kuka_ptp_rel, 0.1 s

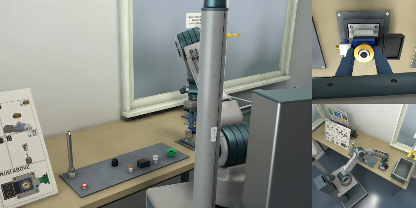R joints -4 45 -29 87 24 55 124, 617 -147 87, -1 0 -100, 41 -91 0, 35. Torso joints 499. Base. Camera -665 463 610, 91 -30 -29, -31 -95 1

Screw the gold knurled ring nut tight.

PTP_REL {A1 -1.58, A2 0.88, A3 -2.59, A4 -0.22, A5 2.15, A6 0.85, A7 9.65}
GRIP(25.3)
